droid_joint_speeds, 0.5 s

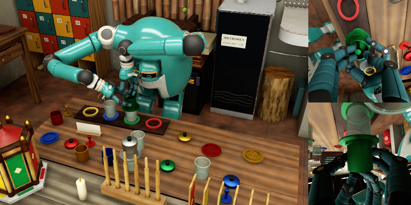R joints 72 65 -47 123 114 -51 -138, 370 -10 886, -22 82 -54, -97 -26 0, 48, tips 0 -32 145, 12 33 146, -12 32 146. L joints 134 44 -85 116 -72 79 76, 371 -10 928, 0 -1 -100, 93 -37 1, 12, tips 0 14 144, 12 -16 146, -12 -13 146. Torso joints 385. Base. Camera 1580 525 1723, -80 -27 -54, -31 95 -2

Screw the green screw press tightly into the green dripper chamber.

[0.00, 0.00, 0.00, 0.00, 0.00, 0.00, 0.00, 0.74, 0.000, 0.000, 0.000, 0.000, 0.000, 0.000, 0.000, 0.000, 0.000, 0.11, 0.02, -0.12, 0.01, 0.06, -0.10, 0.98, 0.87, 0.000, 0.006, 0.003, 0.000, -0.002, 0.000, 0.000, -0.007, 0.003, -0.001, 0.000, 0.000, 0.000]
